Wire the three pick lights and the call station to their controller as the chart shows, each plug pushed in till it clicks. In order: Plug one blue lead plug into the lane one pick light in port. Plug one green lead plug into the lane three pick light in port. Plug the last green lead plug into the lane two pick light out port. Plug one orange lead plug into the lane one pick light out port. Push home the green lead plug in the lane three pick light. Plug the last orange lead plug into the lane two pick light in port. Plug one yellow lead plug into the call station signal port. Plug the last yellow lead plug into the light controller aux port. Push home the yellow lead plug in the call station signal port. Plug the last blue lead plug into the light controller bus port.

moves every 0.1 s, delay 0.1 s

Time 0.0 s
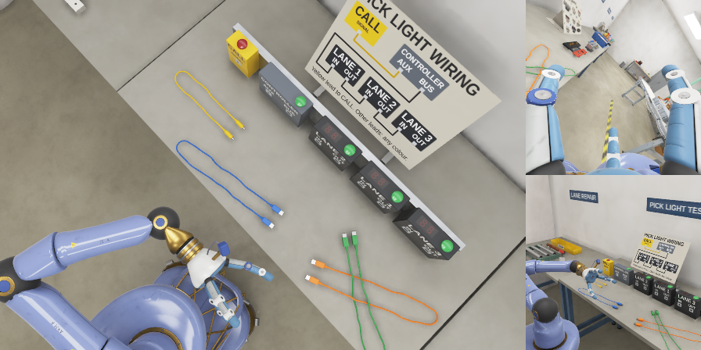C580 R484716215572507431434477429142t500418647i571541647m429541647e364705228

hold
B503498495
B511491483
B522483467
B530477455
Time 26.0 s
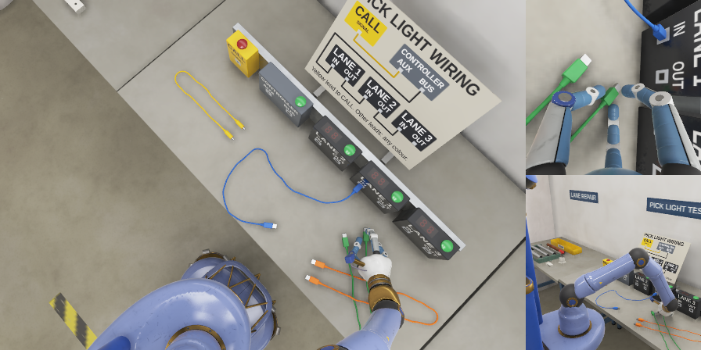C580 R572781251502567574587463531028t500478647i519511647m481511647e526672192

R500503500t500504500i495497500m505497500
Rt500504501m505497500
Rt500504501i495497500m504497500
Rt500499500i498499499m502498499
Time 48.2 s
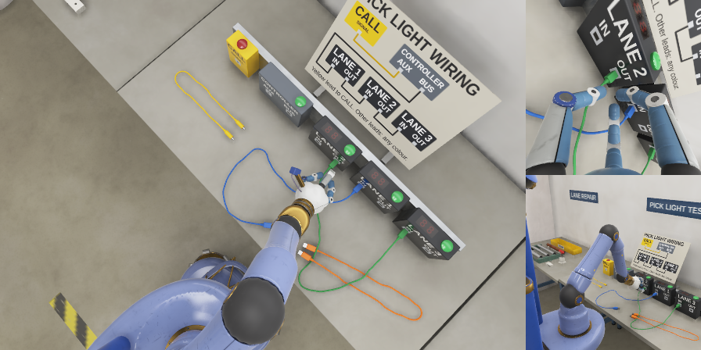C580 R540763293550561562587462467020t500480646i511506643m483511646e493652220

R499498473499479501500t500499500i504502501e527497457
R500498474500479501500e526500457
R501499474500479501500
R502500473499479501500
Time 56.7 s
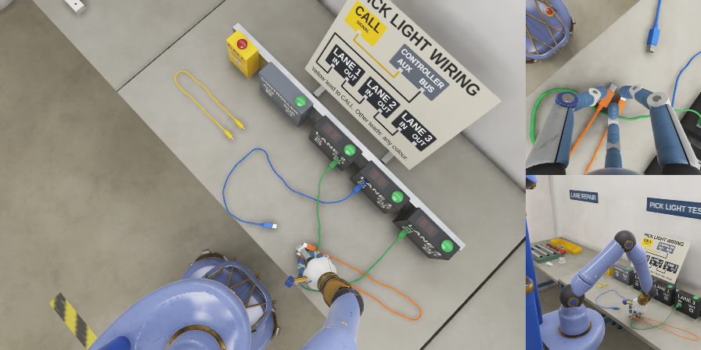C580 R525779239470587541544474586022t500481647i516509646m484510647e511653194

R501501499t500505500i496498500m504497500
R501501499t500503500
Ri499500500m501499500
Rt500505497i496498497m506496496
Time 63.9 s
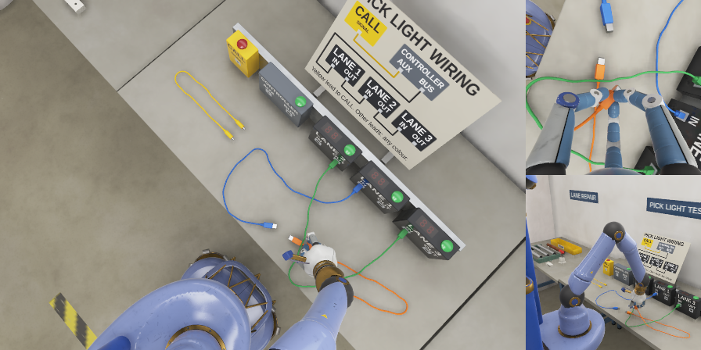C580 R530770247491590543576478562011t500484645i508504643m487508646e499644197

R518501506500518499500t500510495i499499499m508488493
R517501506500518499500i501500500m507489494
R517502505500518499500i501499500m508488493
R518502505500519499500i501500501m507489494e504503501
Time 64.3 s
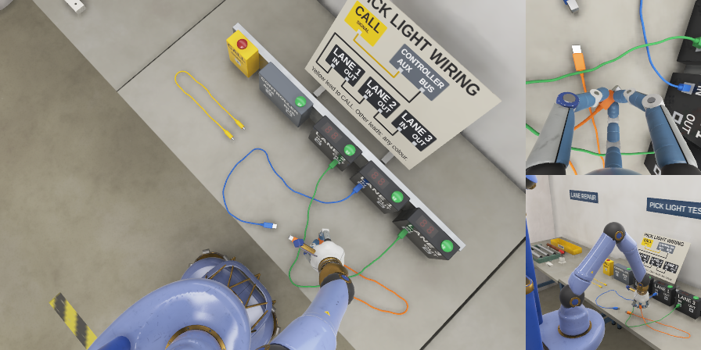C580 R538770250503590543589478539010t500484645i508504643m487507645e499645199

R518503506500519499500t500511495i499499500m509488493
R517504506501518500500t500512494i497498499m511486492
R517505506500518500500t500514493i496497497m512485490
R518507506500518499500t500512494i499499499m510487492
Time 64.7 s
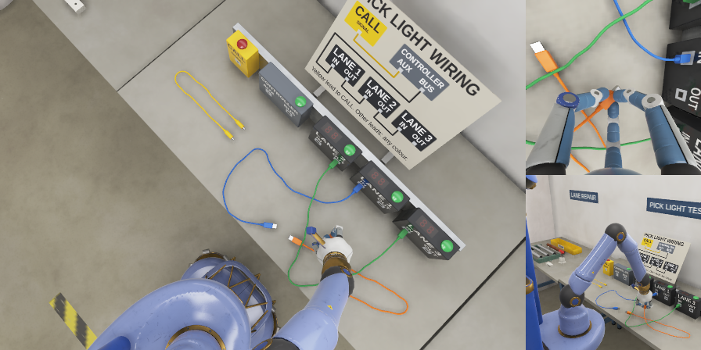C580 R545772252514590541597478513010t500484645i508504643m487507645e501647201

R518510506500516499500t500510495i502501501m509488493
R517516505500509499500t500512494i500499500m510487492
R514520505t500513493i498498499m512486491
R509516503t499514493i497498498m513485490
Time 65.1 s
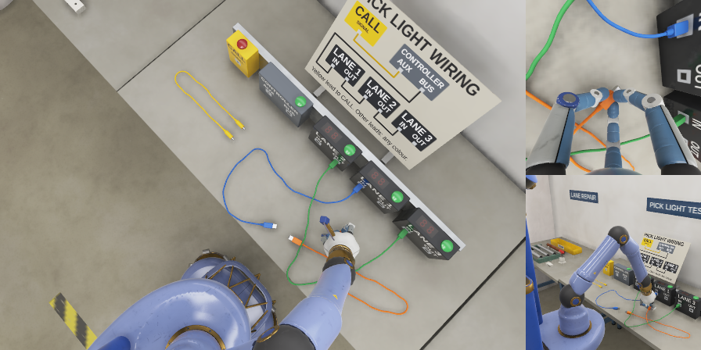C580 R553777255523590537597478492010t500484645i508504643m487507645e505652205

R503508501500500500500
Rt499511495i500500501m510487492
R500500501t500507497i502501502m507492496
Rt500502499i501500501m502497499
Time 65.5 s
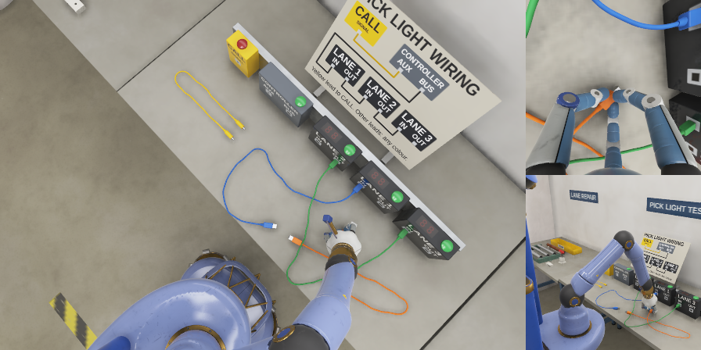C580 R555782255524590537597478492010t500484645i507503643m487507645e510656204

R498502499t500500499i500500499m500499500e507502490
R492510495501499501500t500499500i501501500m499500500e527513459
R495501496505499498500t500499500i502501500m499500500e539523425
R501495498508500496500t500496501i500498500m497498500e534528424
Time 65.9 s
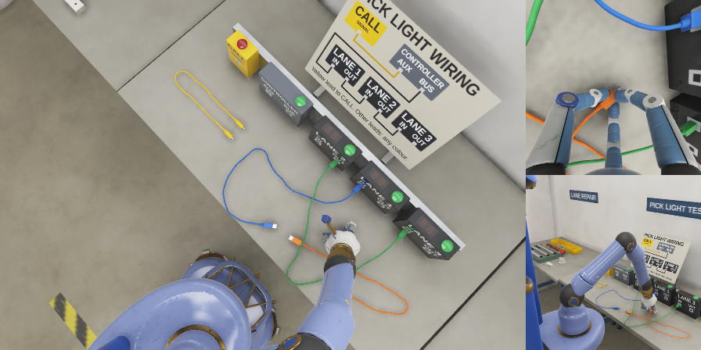C580 R554782255524590537597478492014t500485644i510507643m487511646e514657197

R504492500508501495500t500495501i501498499m496498499
R499492498510500493500t500497500m497500499
R496492495513499492500i503502501m498501500
R497492493516500491500t500499501i505504503m498502501e512557427
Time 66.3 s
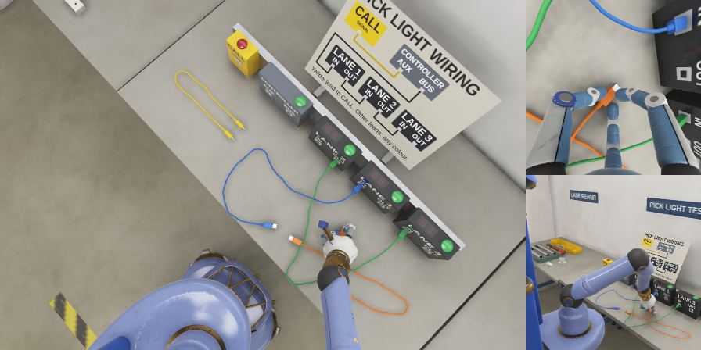C580 R554780254530583547595471489018t500480645i511505643m483509645e525668169

R496494494516500490500t500499501i506504503e507569428
R498495496512500493500t500499501i505504502e501554450
R500497498506500496500e498527476
Rt500499500i502502501m499501500
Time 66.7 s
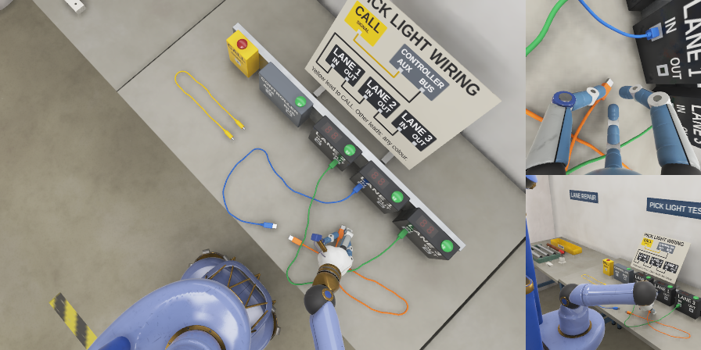C580 R553776251539569561591463483025t500478646i517509646m482510646e528690144

R500500500501500500500
hold
Ri501500500
hold
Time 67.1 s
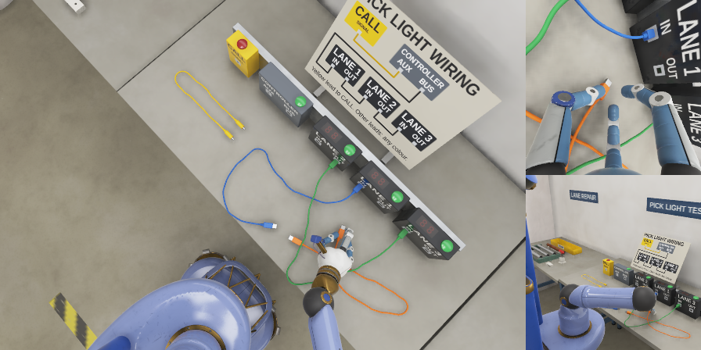C580 R553776251540567563591463482028t500478646i519511647m481511646e528693142

R499501500500498500500
R499503500500496500500
R499504501500494500500e500507496
R498506501500491500500e499510492
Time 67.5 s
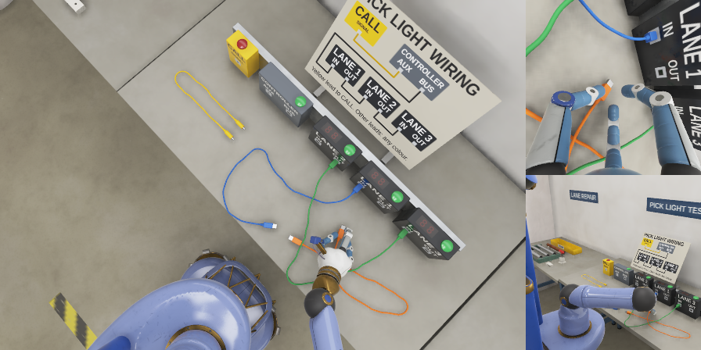C580 R553777251537567564592463486029t500478646i519511646m481511646e528693142

R498507501500491500500e499508494
R499507502500492500500e500505497
R499505502500495500500
R499504501
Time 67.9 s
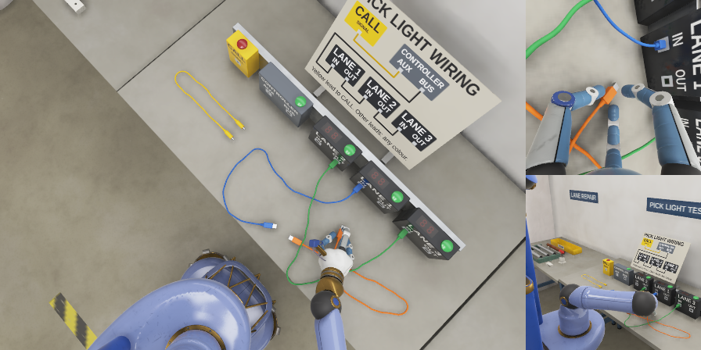C580 R552780252529567568593463497029t500478646i519511646m481511646e528696140

R500504501e501509499
R500503501t500501500i499500500e500511496
R500502500t500504500i496498500m503498500e500507498
R501502500e500504498
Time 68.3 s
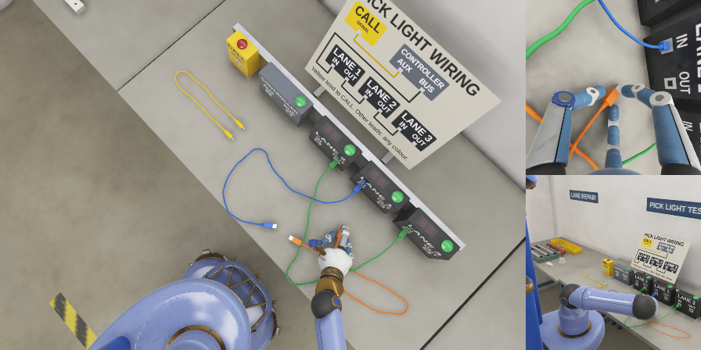C580 R552781253529567569593463498027t500479646i519511646m481511646e528699139

R501502500t500504500i496498500m503498500
Rt500503501i496498500m504498500
Rt500503501i496498500
Rt500499500i498499499m501499499
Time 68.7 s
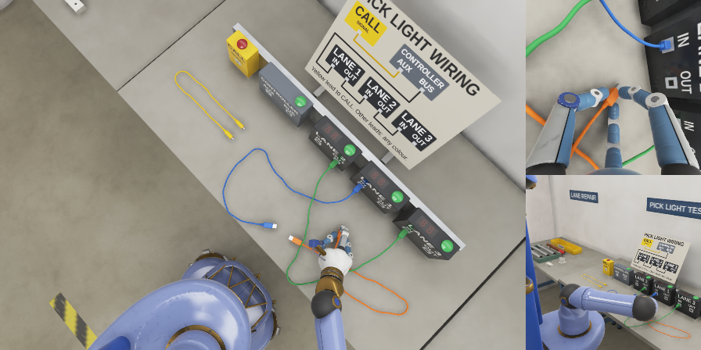C580 R552782253529567569593463497018t500484646i514508647m484510647e528700138

Rt500506497i491495495m509494495
Rt500512493i485491490m516489490
Rt500511494i488493492m514490492
R500496500t500505498i500499500m505493497
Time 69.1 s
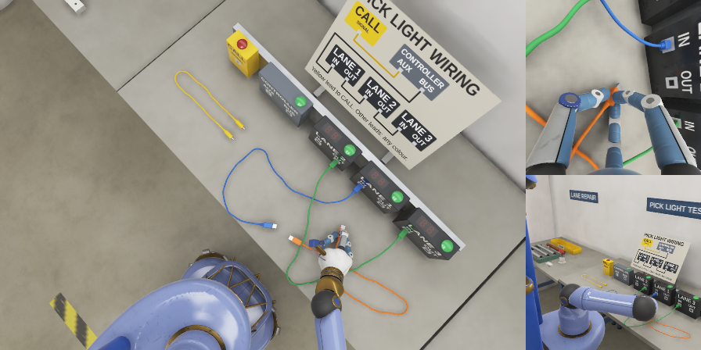C580 R552782253529567568593463497009t500486645i506504642m487510645e528701138

R500490500500501500500t500506497i499499500m508491495
R501482501500504500500t500508496i497499499m510489493
R503474503501509500500t500509495
R508469506501512499500e500490504
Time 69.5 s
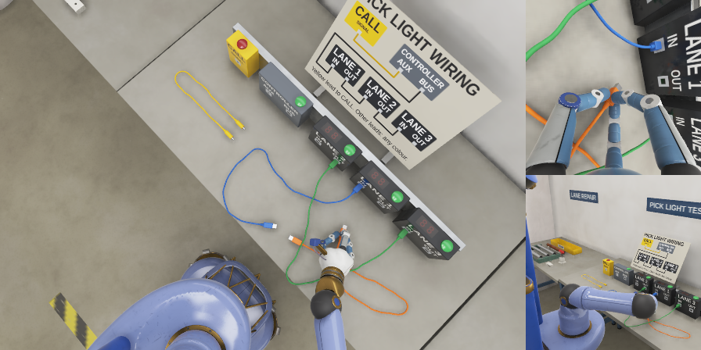C580 R553776253532567567593463493008t500486645i505503641m487510645e527698138

R515468510501515499500t500509495i497498498m511488492e503487511
R522481515501516499500m510488493e509499519
R527497518501516499500t500510495i496498498m512487492e513514523
R526507517501514499500t500512494i494497496m514486490e513521524
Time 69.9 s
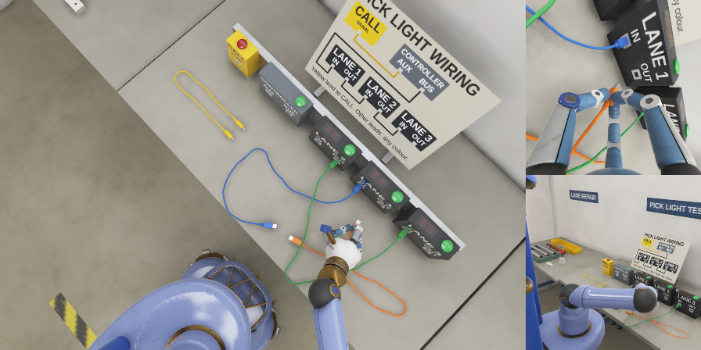C580 R560766258546565560589462473007t500486645i504502641m487509645e529694143

R520509515501511499500t500514493i492496495m516485489e511521524
R513507511501507499500m516485488e507514516
R508505508500504499500
R505503504500502499500t500511494i497499498m512486491
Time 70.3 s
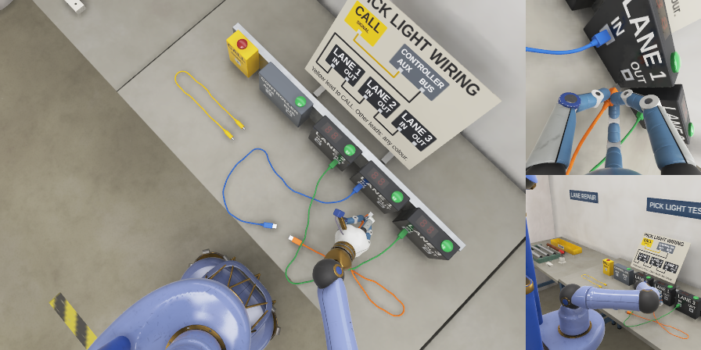C580 R568770263554565554584462461006t500486645i503502641m487509645e533702152

Rt500509496i499500500m509487493
Rt500509495
R500500500
hold
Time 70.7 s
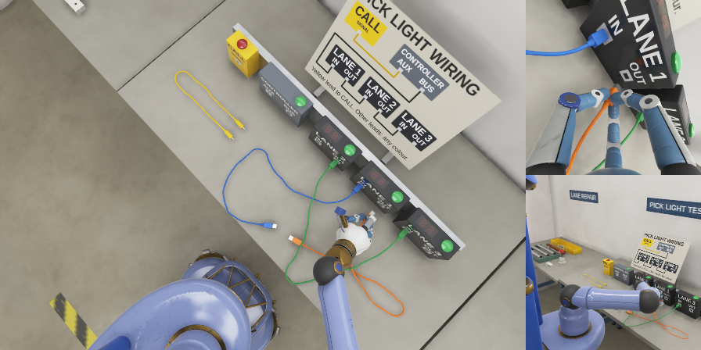C580 R569770264555564553583462460007t500486645i503502641m487508645e534703154

hold
R502502503503500497500
R505504506507501494500t500510495i500501500m509487492
R506504506507501494500t500511494i499500499m510486491
R506502505505501495500t500513493i497498498m512485490
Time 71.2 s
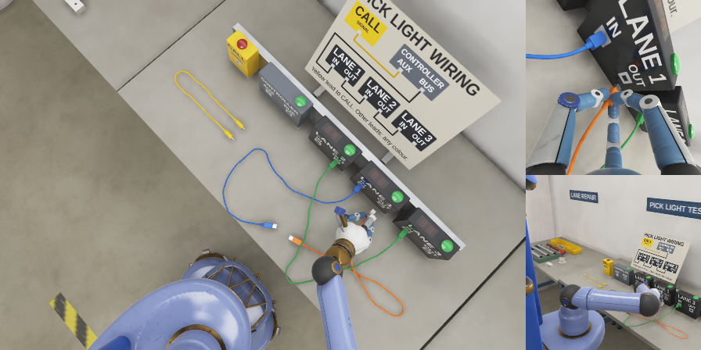C580 R570771265558559556581460458007t500485645i503502641m486508645e534708153

R506501506503501496500t500511495i499500500m510486492
R506501506i501500501
R505500506
R505500505
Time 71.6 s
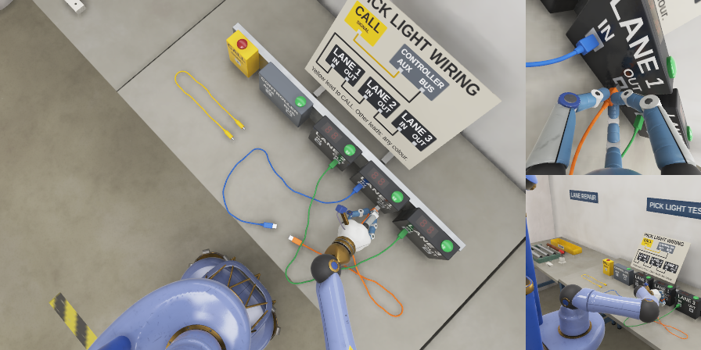C580 R573771268562554558579458455007t500485645i503502641m486508645e534714154

R505500504t500509496i504502502m507489495
R504500504t500507497i506503503m505491496
Ri501500500m506492496
Rt500509496i496498498m508491495
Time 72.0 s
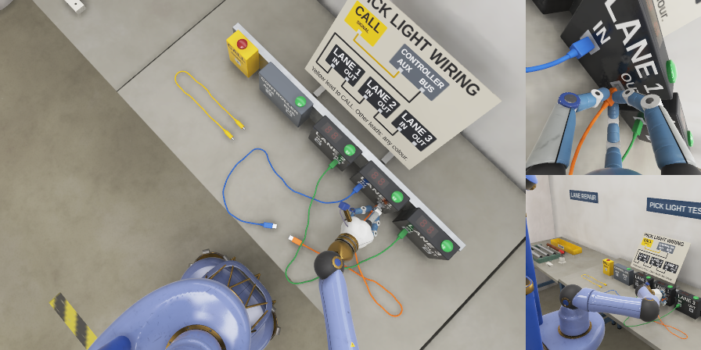C580 R575771270562554558579458455010t500485646i507504643m486508645e535714156

Rt500510495i493496496m511490493
Rt500512494i493496495m512488492
R502500501t499515492i491495494m516485489
R503500502t499518490i489494492m520483486
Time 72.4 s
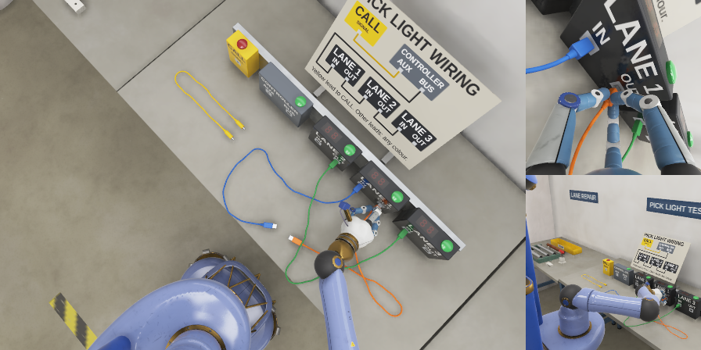C580 R575771270562554558579458455007t500486645i503502641m486508645e535714156

R503500503i489494492m520483485
R504500504t499518489
R505500504i490494492
R506500505
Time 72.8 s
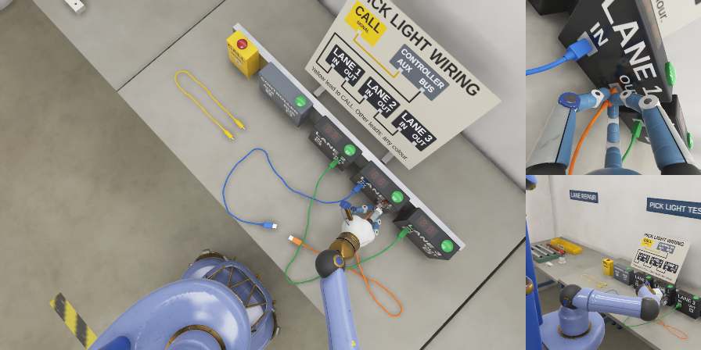C580 R575771271562554558579458455006t500486645i502501640m486507645e535714157

R507501506t499519489i489494492m521483484
R508501507t499520488i488493491m523483482
R507501507t499521487i487493490m524482481
Rt499521487i488493491
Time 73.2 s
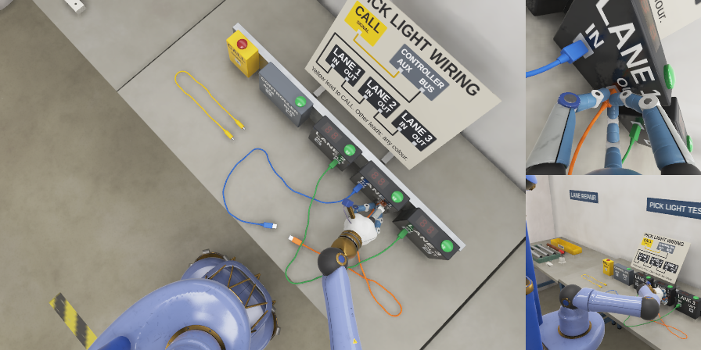C580 R577771272562554558579458455005t500486645i502501639m486507645e535714158

Rt499521487i489494492m525482481
Rt500520488i488493490m527486481
hold
hold
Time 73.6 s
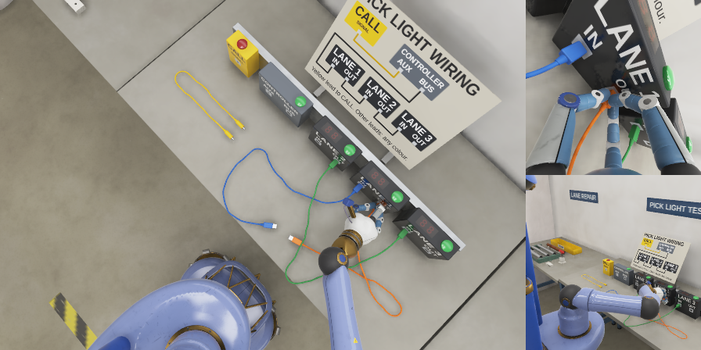C580 R577771272562554558579458455004t500487644i500500638m487509645e535713158

R501502500t500519489i490493492m524483482
R497502497
R497502497
Ri488493491m523481482
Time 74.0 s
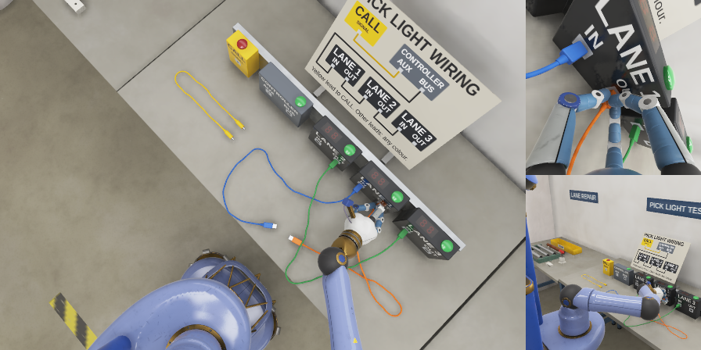C580 R577771272562553558579458455003t500487644i500501638m488510645e535714158

R498501498
hold
Ri488492490m522480481
hold
Rt500514492i491494493m517484487
R499500499t500505498i497498498m506494497
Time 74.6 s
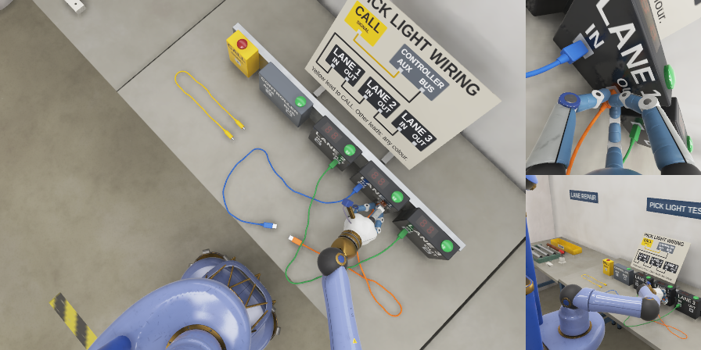C580 R577771272562553558579458454004t500486644i500500638m488510645e535714157

Rt500499500i501500500m500501500
R497497497t500499500i501501500m499501500
R494493494t500498499i502501500m499500499
R490486488501499500500i503502500m498500499
R487481481501499499500
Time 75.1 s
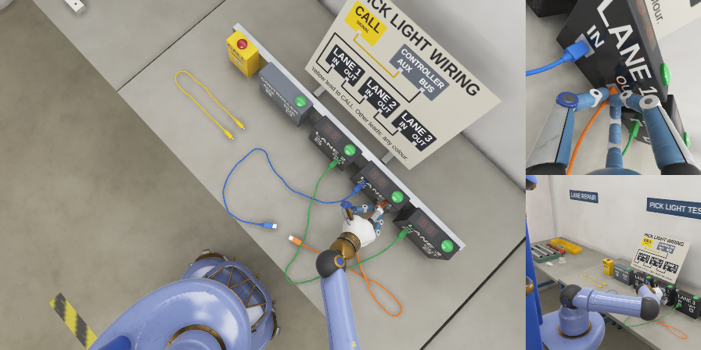C580 R575769270562553558579458455007t500484644i502501638m487511645e535713156

R491480470502500497500t500495501i511506505m495501501
R499483461504500495500t500494502i514508506m495501501
R511489456505499495500t500494502i513507506m495500501e474530446
R521497458504499495500i509505504m497500501e471542451
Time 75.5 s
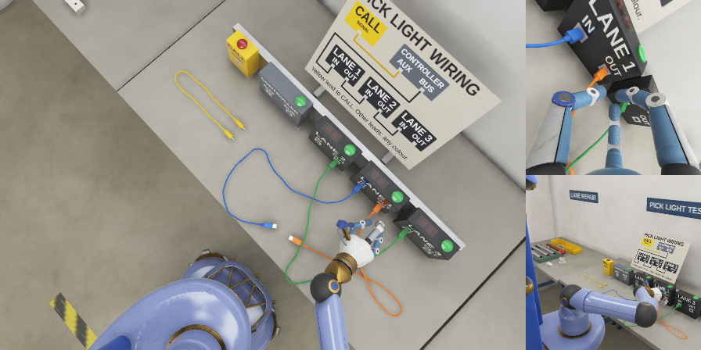C580 R573761256564548561577456453022t500479646i513508643m482512646e530710142

R523504467504500495500m498500501e475535465
R520508478503500496500i503502501e482528481
R514508489e489523491
R508507496
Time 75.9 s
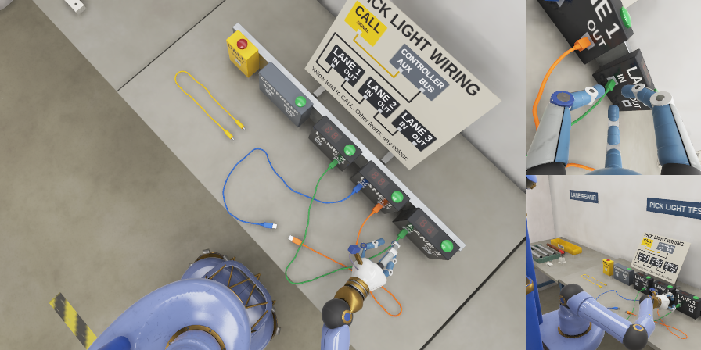C580 R582763244566541563575454452030t500477646i520511646m480512647e520725127

R504505500
hold
hold
R500500500
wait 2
R504503504
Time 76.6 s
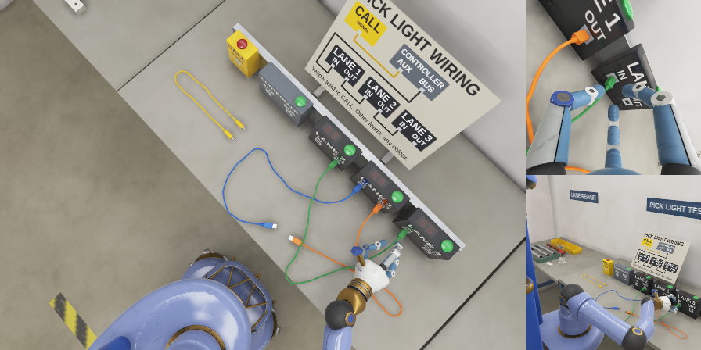C580 R583764243566541563575454452031t500477646i520512646m480512647e519728126

R509507508e504510509
R514511512e505515513
R516513514e506517517
R516514514e505516516
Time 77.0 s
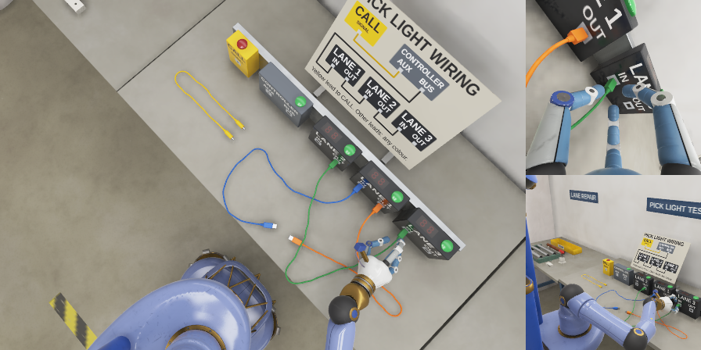C580 R587767247566541563575454452031t500477646i520512646m480512647e521732130

R513512511e503515514
R508508507
R504504504
R501502502
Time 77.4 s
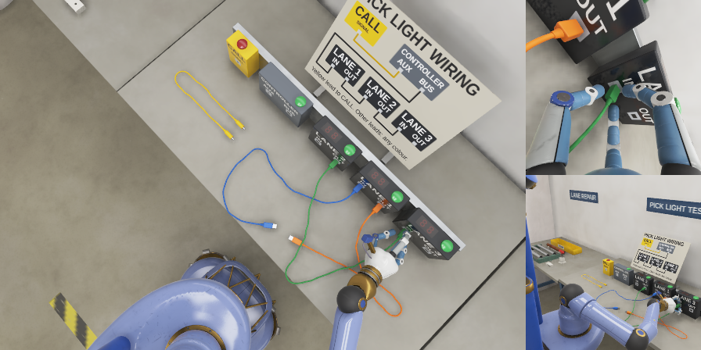C580 R593772251566541563575454452031t500477646i520512646m480512647e523738136

hold
hold
Rt500502500i499499500m502498500
Rt500508500i494496500m507496500
Rt500502500i498499500m503498499
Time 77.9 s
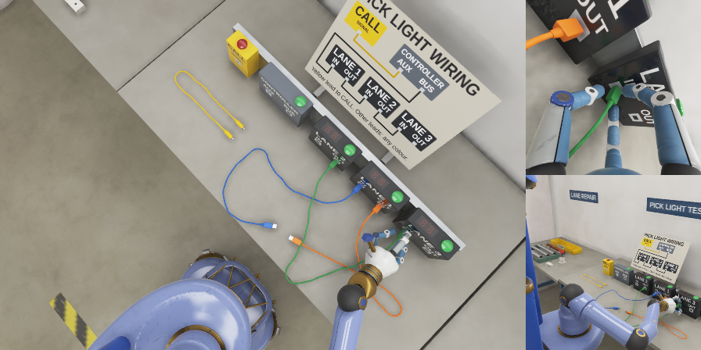C580 R593773252566541563575454452030t500477646i520512646m480512647e523738137

Rt500509496i488493494m513493494
Rt500503500i497499500m501500500
Rt500498501i499499501m498501501
Ri501501503
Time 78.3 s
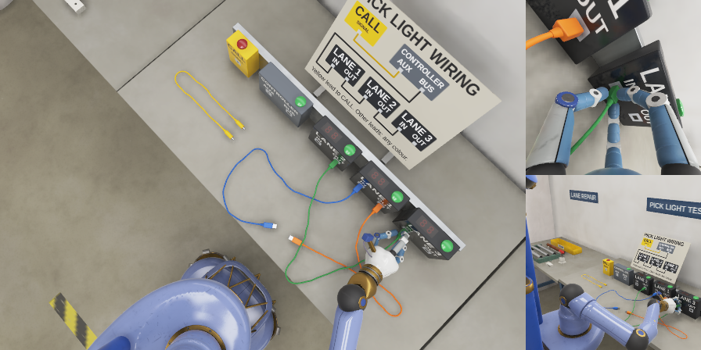C580 R593773252566541563575454452015t500483645i512507644m486509645e523738137

Rt500503499i498499499m504497498
Rt500514494i486492491m516490491
Rt500522489i477487483m525485483
R501499501t500522487i478487483m526484480
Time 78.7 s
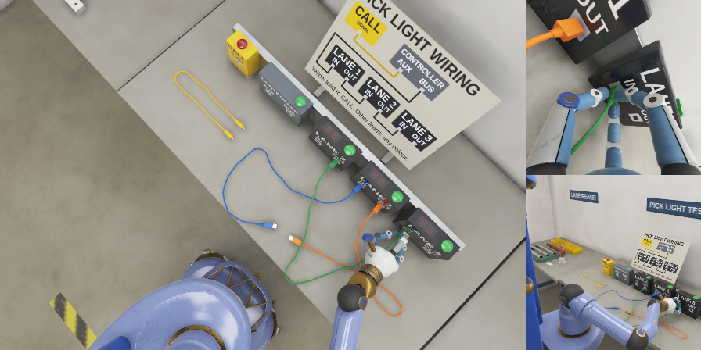C580 R593773252566541563575454452011t500485646i509505643m487508645e523738137

R502500502t500519489i482489487m523485483
R503500503t500514492i488492492m517488488
R505500505t500516491i485491490m520486486
R507501506t500519489i483490488m523484483
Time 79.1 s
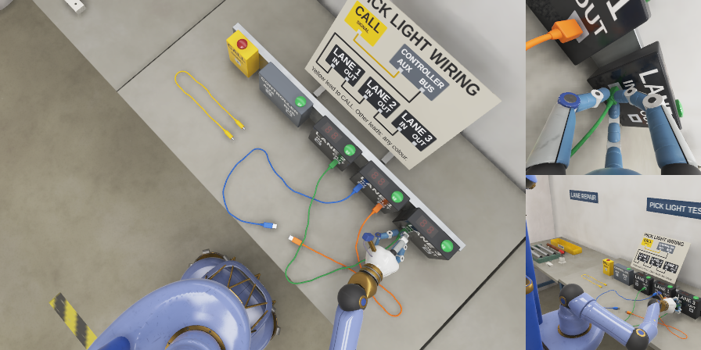C580 R593773252566541563574454452010t500485645i508505643m488508645e523738137

R506501505t500521488i482489487m525483481
Ri484491489
Rm524482481
Ri485491490
R504502503
R501502501
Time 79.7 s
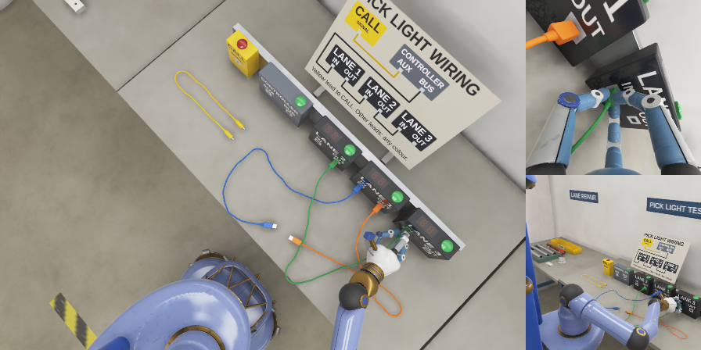C580 R594772253566541563574454452008t500485645i505503641m488508644e524738138

R499502498
R498502498t500521487m524481480
R498502498
Rm523479480
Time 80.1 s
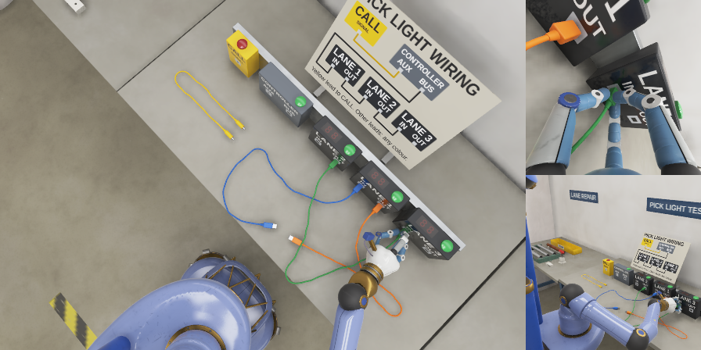C580 R593772253566540563574454451008t500486645i506504642m489509644e523738137

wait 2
R500501499t500511495i492495495m513489492
Rt500501500i499500500m501500500
R498498498t500499500i501501500m499500500
R495494495t500499499i502501500m499500499
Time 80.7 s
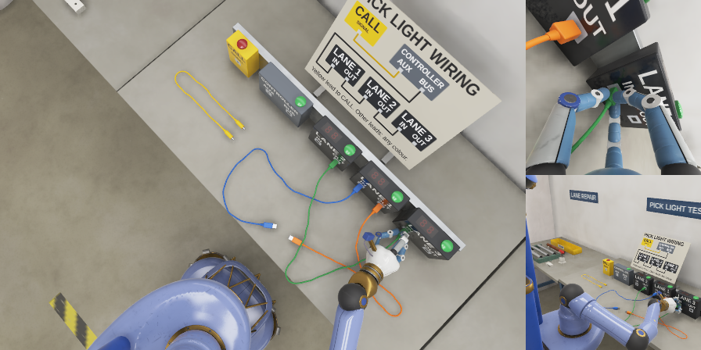C580 R593772253566540563574454451009t500485646i506504642m488509645e523739137

R490487490499499501500t500498499i502501500m499500499
R485479485498497502500t500502499i500499500m501499499
R480472482496494504500t500495501i507504502m495502501
R477467480494491506500t500488501i515508503m489505501
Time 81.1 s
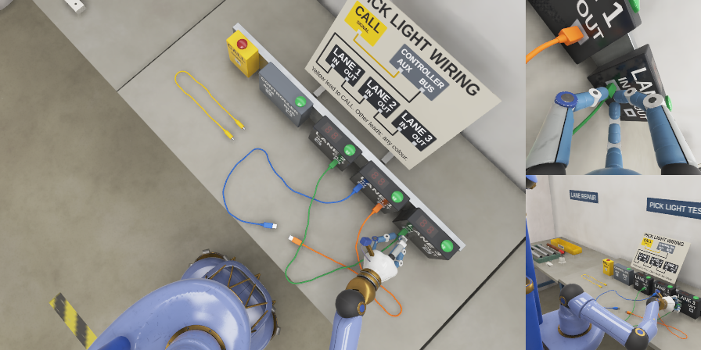C580 R589767249565542564576454453012t500483645i508505642m487510645e522733132

R475464480492490507500t500482501i520511503m484508501e494413482
R475463482492490507500t500481501i521512502m482509501e489405492
R479466487493491506500t500482500i519511501m482509501
R482470489494492506500t500485501i516509501m485508501
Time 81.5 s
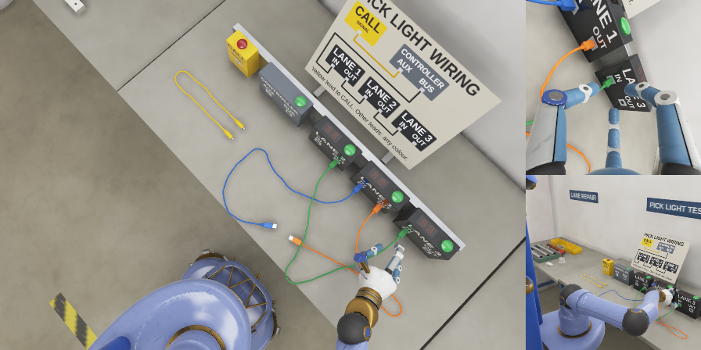C580 R579753240552553567585457468050t500465646i527515646m472517646e519701124

R487477492495493505500t500490500
R491483496496495503500i506503500
R496491499
hold
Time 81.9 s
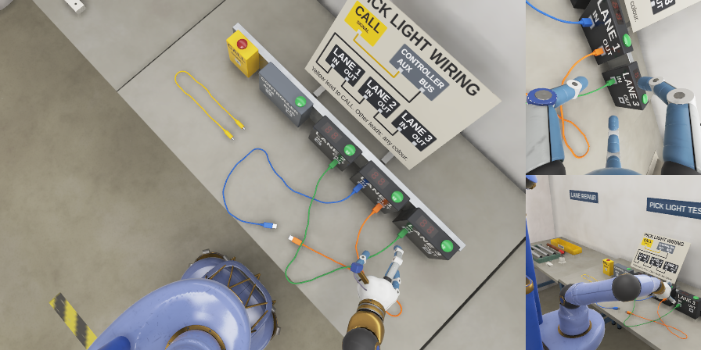C580 R573743237543561567589460478081t500451647i542524647m458524647e511671129

hold
hold
R500501502500499500500
R500505507501496499500e505500506
